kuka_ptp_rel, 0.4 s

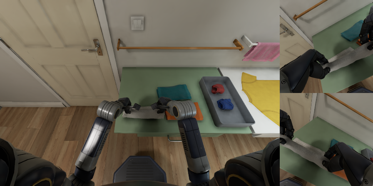R joints -13 -5 1 118 3 -78 16, 399 -108 959, -7 21 -98, 100 0 -7, 2, tips 16 39 123, 21 56 125, 4 56 125, -12 50 120, -27 53 109. L joints -17 -3 -6 115 -4 -77 27, 398 60 954, -7 -21 -98, -100 0 7, 2, tips 15 -40 123, 21 -58 125, 4 -57 125, -13 -53 120, -27 -54 109. Torso joints 708. Base. Head 0 55. Camera 104 0 1559, 57 0 -82, 0 -100 0

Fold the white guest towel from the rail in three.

R: PTP_REL {A1 -0.24, A2 -3.45, A3 -0.40, A4 0.69, A5 -0.22, A6 2.20, A7 0.53}
R: GRIP(0.0)
L: PTP_REL {A1 -0.36, A2 -2.90, A3 -0.49, A4 0.64, A5 -0.51, A6 1.41, A7 0.96}
L: GRIP(0.0)
